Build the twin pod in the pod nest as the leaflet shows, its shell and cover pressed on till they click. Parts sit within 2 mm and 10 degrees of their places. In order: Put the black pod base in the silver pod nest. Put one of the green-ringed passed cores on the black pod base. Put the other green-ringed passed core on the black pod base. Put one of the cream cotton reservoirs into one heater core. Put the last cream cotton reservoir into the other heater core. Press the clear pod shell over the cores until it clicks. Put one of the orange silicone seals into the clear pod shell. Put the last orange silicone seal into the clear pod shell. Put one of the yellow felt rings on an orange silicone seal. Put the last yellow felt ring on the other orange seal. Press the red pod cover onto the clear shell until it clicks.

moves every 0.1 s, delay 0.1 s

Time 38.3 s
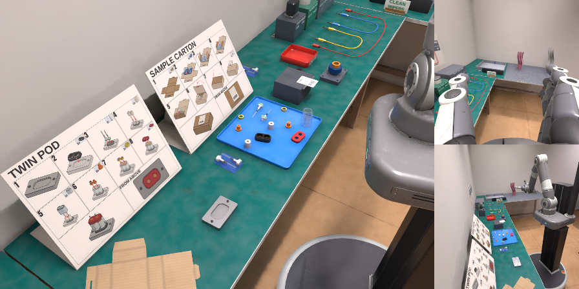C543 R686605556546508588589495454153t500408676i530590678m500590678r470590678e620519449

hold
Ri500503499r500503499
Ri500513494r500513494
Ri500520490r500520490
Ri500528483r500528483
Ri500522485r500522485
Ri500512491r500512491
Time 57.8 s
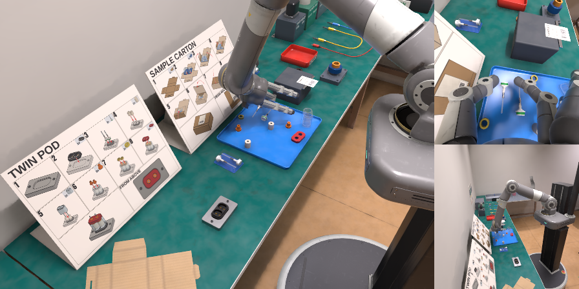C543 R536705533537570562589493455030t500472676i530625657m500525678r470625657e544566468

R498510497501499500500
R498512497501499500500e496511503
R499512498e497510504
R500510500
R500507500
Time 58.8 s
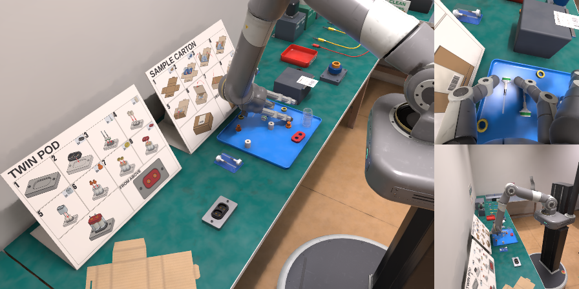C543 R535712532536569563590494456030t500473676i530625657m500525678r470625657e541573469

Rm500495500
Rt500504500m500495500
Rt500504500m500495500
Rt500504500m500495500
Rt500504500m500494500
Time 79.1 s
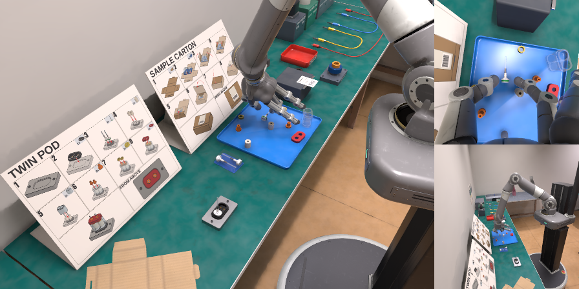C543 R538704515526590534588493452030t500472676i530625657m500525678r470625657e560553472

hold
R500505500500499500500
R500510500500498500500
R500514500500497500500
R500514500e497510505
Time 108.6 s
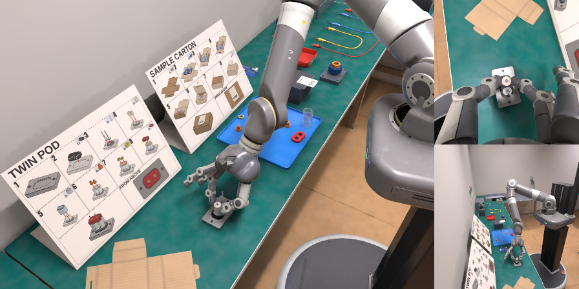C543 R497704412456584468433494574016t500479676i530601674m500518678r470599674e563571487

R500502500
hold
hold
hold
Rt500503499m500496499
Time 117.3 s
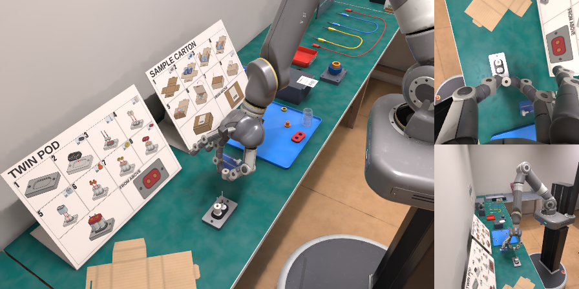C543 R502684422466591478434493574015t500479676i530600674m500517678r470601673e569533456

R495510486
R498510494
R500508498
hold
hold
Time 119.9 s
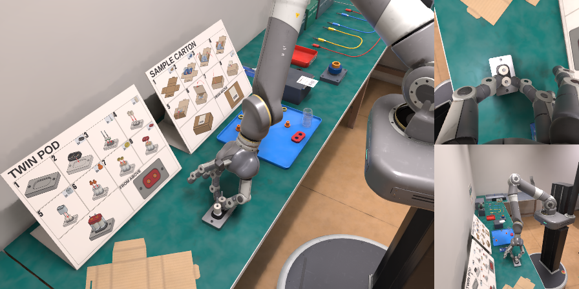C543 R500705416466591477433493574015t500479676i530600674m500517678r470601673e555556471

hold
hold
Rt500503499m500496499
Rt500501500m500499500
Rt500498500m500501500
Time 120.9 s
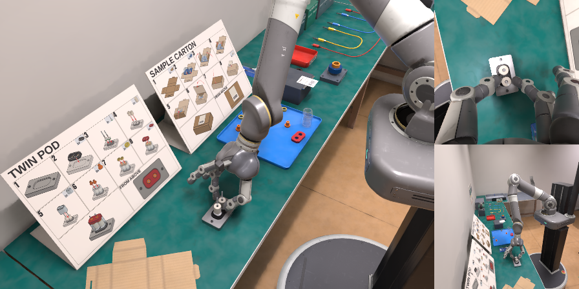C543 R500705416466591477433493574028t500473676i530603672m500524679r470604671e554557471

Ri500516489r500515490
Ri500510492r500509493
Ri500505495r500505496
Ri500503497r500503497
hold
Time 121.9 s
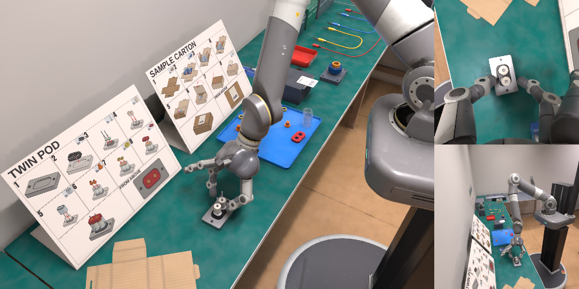C543 R500704416466591477433493574044t500465676i530624657m500533679r470624657e555555470

R508479510499498500500
R517483522499495500500
R524487532499493499500
R528490537499492499500
R530493539499492499500
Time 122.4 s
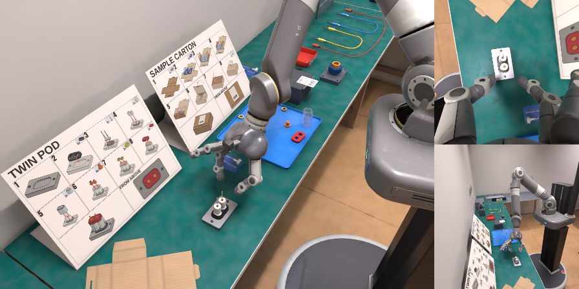C543 R507694425467591475428494570045t500465676i530624657m500533679r470624657e567543468

R531495540499491500500
R531496541498491500500
R531497541498492499500
R531497540499492499500
R531497540499491500500
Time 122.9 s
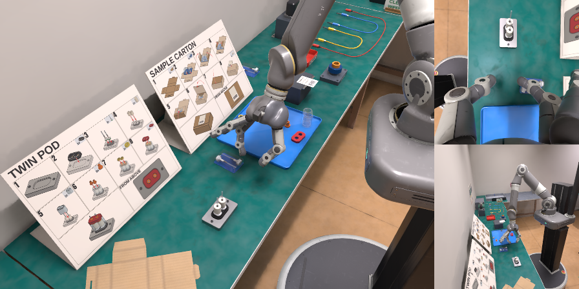C543 R526691449473590467417495556045t500465676i530624657m500533679r470624657e589539475

R531498541498491500500
R531500541498492499500
R530500540499492499500
R530500540499491500500
R531501541498491500500
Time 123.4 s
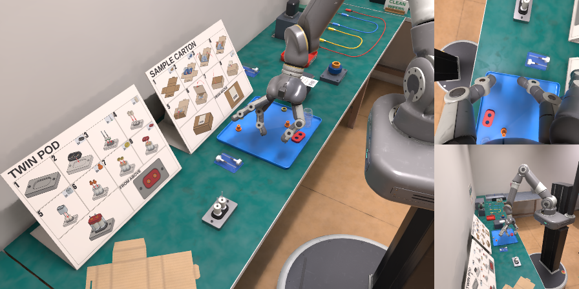C543 R542690469478589461410496543045t500465676i530624657m500533679r470624657e600540479

R531502541498492500500
R530502540498492500500
R530503539498492500500
R530504539498492501500
R529505538498492501500
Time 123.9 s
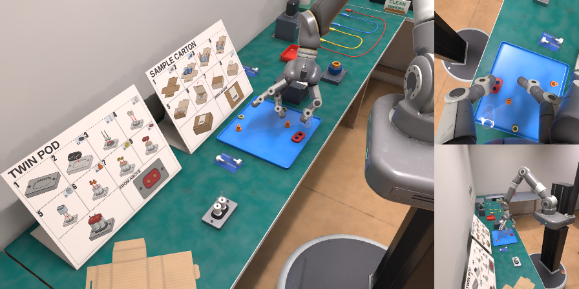C543 R559690492483587455404496527045t500465676i530624657m500533679r470624657e609547486

R526506534498493500500
R523507530499494500500
R519508525499495500500
R515509519499496500500
R509510512500497500500
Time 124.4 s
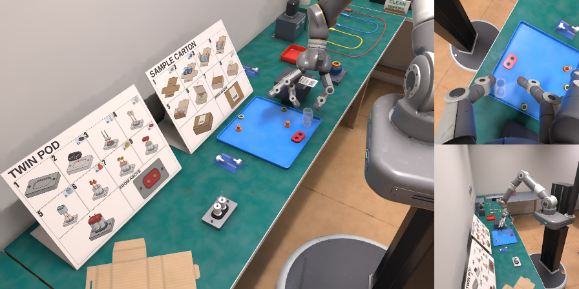C543 R574694511488585449401495514045t500465676i530624657m500533679r470624657e614558494

R504511506
R501508502
hold
hold
hold
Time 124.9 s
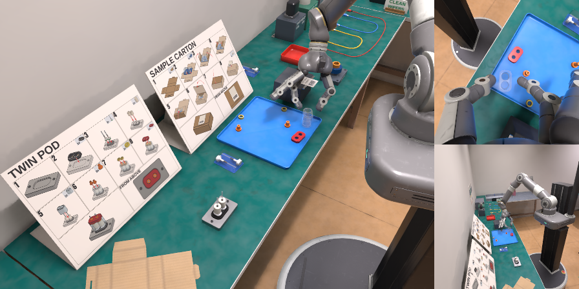C543 R576698513489585449401495512045t500465676i530624657m500533679r470624657e614561496

R500504499
R500508499
R500512500
R500513500
R500512499500501500500
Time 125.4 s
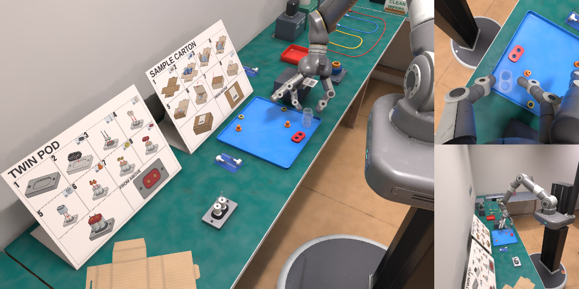C543 R576701513489585449401495512045t500465676i530624657m500533679r470624657e614563497

R500510500
R500508500
R500505500
R500502500
hold
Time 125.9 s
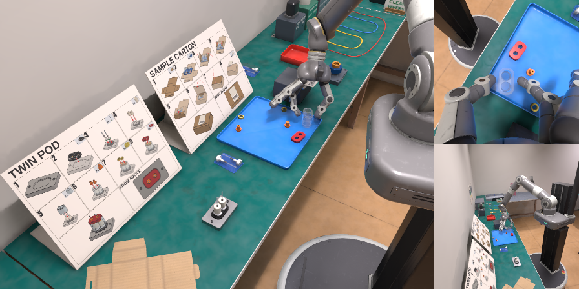C543 R576707513489585449401495513045t500465676i530624657m500533679r470624657e614567499

hold
Rt500505500m500494500
hold
Rt500505500m500494500
Rt500505500m500494500
Rt500505500m500494500
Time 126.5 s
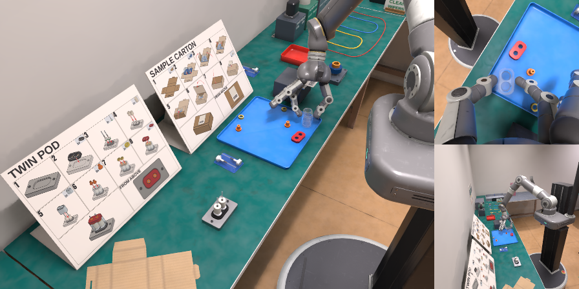C543 R576707513489585449401495513035t500470676i530624657m500528679r470624657e614567499

Rt500505500m500494500
Rt500502499m500495498r500499501
Rt500505498i500494505m500491496r500494505
Ri500493506m500490496r500493506
Rt500507498i500492506m500490497r500492506
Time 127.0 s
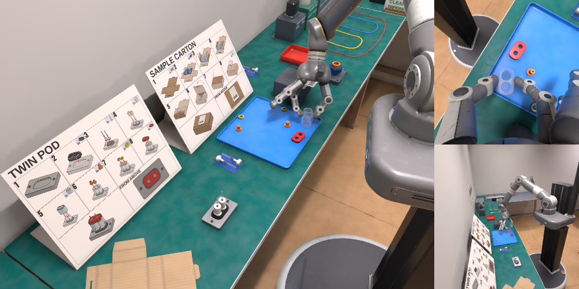C543 R576707513489585449401495513029t500472676i530622659m500524678r470621660e614567499

R500499500i500492506r500492506
R500498500i500492506r500492506
R500495500i500492505r500492505
R500492500i500492505r500492505
R500489499i500492505r500492505
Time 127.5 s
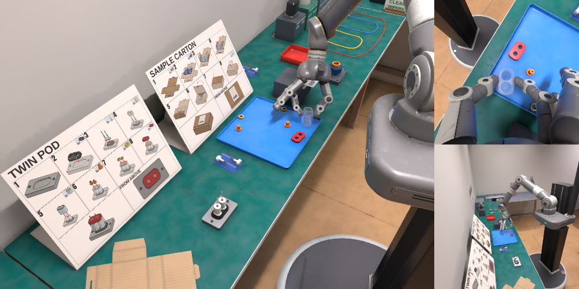C543 R576705513489585449401495513029t500472676i530608669m500524678r470608669e614566498

R499484498i500492505r500492505
R495479494i500492505r500492505
R488477485500502500500i500493504r500493503
R481477476500503500500
R476478468500504500500
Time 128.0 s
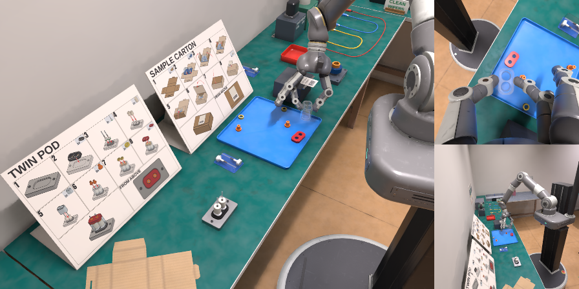C543 R572695508488586450401495515029t500472676i530598675m500524678r470597675e613558494

R471481464500505500500r500498501
R469484461500505500500
R469486460500505500500
R469487459499505500500
R469488459499505500500
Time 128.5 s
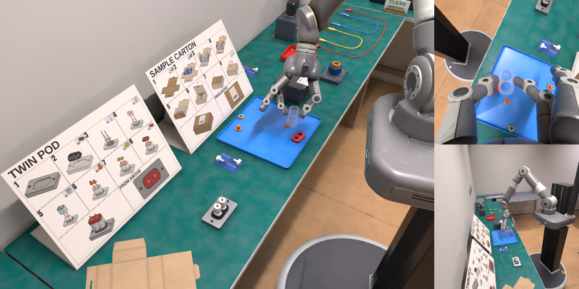C543 R556686487484586452403495524029t500472676i530597676m500524678r470595676e608545484

R468490459500505501500
R468491459500506501500
R469492459500506500500
R468493459500505501500
R468494459499505501500
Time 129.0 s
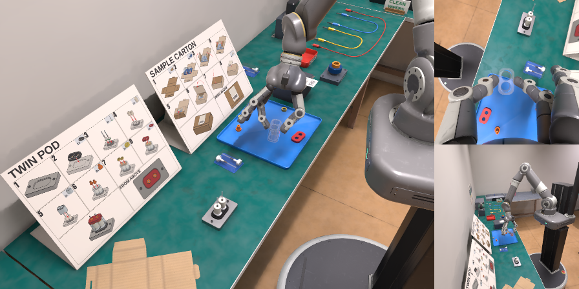C543 R538681464479586454406495534029t500472676i530597676m500524678r470595676e600537475

R469495459499506501500
R468495459500506501500
R468496459500505501500
R468497458499505501500
R467498459499506501500
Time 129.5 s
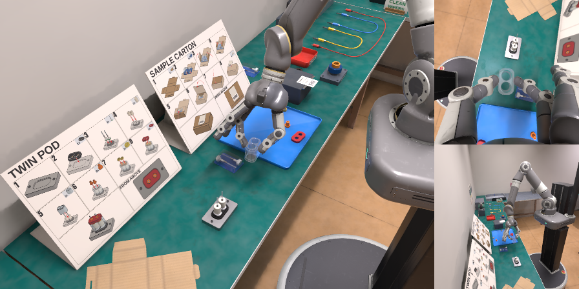C543 R520678441474586456410495544029t500472676i530597676m500524678r470595676e590534469

R467499459500506501500
R468501459500505501500
R469504460499505501500
R473511467499504501500
R482520478500503501500
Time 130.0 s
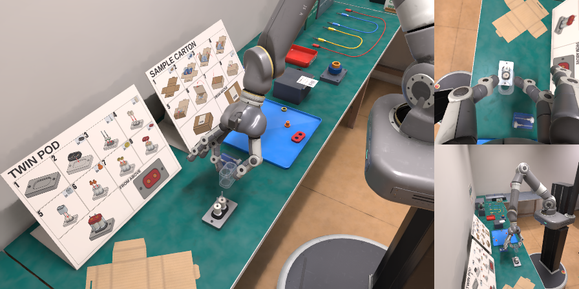C543 R503680419469585458415495553029t500472676i530597676m500524678r470595676e575536465

R490525489500502501500
R496525497
R500522500
R501516500
R500509500
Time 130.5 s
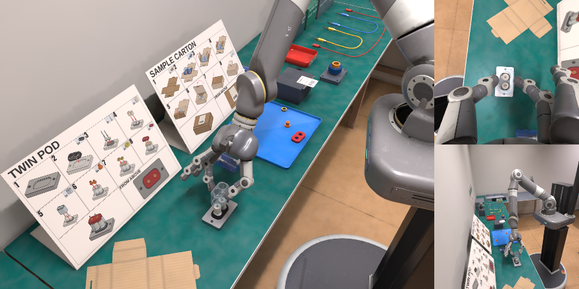C543 R499693414468585458416495554029t500472676i530597676m500524678r470595676e564550473

hold
hold
R501500500
hold
R500501500t500511497i500501499m500485496r500502499
R499502501t500514495m500480493
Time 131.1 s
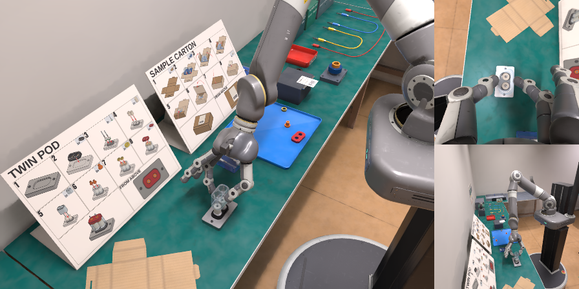C543 R499694414468585459416495554029t500472676i530597676m500524678r470595676e564551474

R499503501t500515495i500499500m500479492r500501499
R500502501
R500502501i500498501m500478492r500499501
R500502500
R500502500
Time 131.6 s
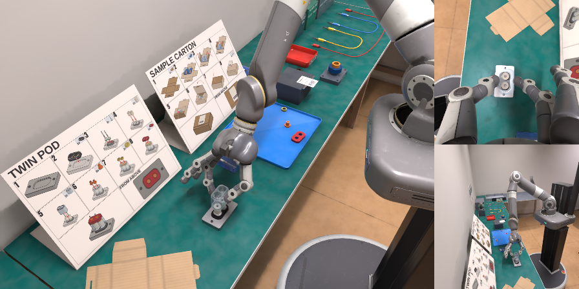C543 R499695415468585459416495554027t500473676i530596676m500524678r470596676e563553475

R500502500
hold
hold
hold
R500502500t500521492i500501499m500469486r500501499
R500505500t500525490m500462482
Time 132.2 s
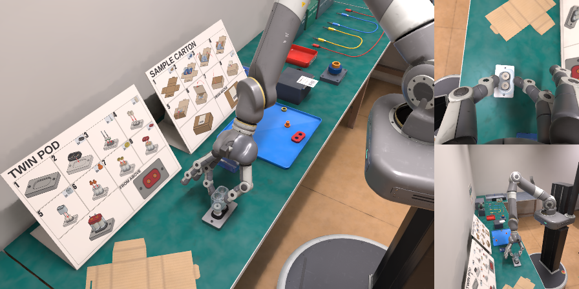C543 R499696415468585459416495554027t500473676i530595676m500524678r470595676e563554475

R500507500t500526489i500500499m500462481
R500508500i500499500r500499500
R500507500
R501506500
R501505500
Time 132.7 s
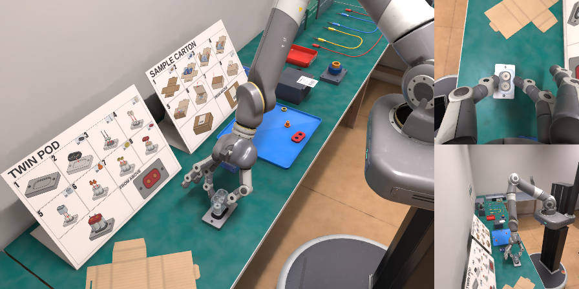C543 R498700415468585459416495554026t500474675i530595676m500523678r470595676e561557477

R500505500
R500504500
R500503500
R500503500
R500503500
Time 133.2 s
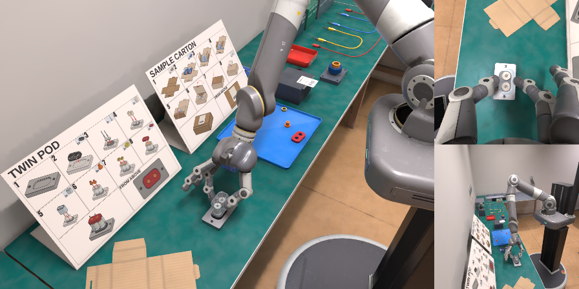C543 R499702414468585459416495554026t500474675i530595676m500523678r470594676e560560479

R500503500
R500504500
R500506501
R500508501
R500510501
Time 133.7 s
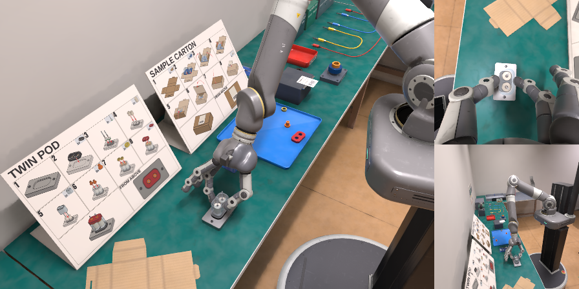C543 R499703414468585458416495554026t500475675i530595676m500524678r470594676e560562480

R500511501501501499500
R499511501
R499512502
hold
hold
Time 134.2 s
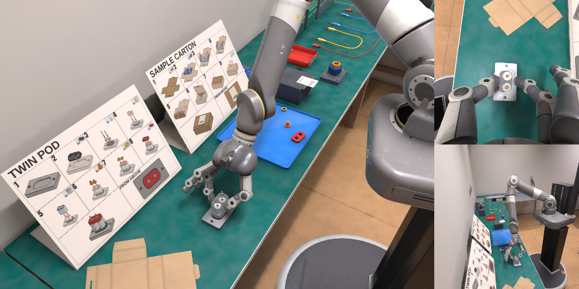C543 R499705414468585459416495555026t500475674i530595676m500524677r470594676e559563480

R499503501
R499500501
R499497501500500500500
R500495501
hold
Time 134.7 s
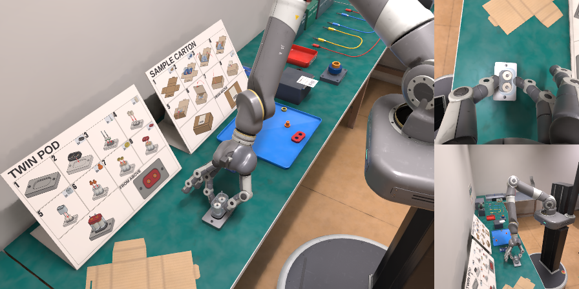C543 R499705414468585459417495555026t500475675i530595676m500524678r470594676e559562479

hold
hold
R500500499
R500500498
R500500498
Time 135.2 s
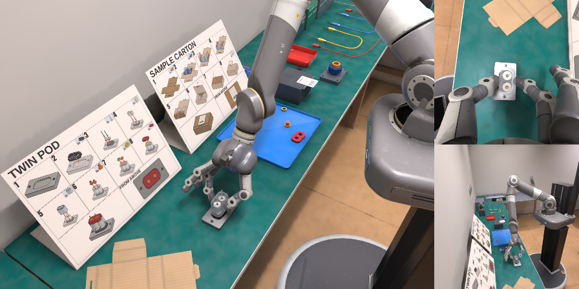C543 R499704414468585459417495555026t500475675i530595676m500524678r470594676e560561479

hold
R501501499
hold
R500502500
hold
